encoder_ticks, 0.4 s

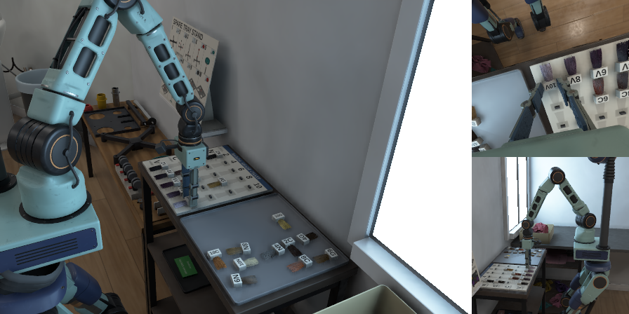R joints -33 33 -20 126 27 26 -7, 400 107 38, 0 1 -100, 3 100 1, 38. Torso joints 361. Base. Camera -31 -864 760, 45 75 -48, 87 -49 5
1668,2421,1818,3477,2355,2341,1973,38,361,0,0,2048

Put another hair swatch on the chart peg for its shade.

1652,2401,1801,3477,2339,2362,1988,42,361,0,0,2048
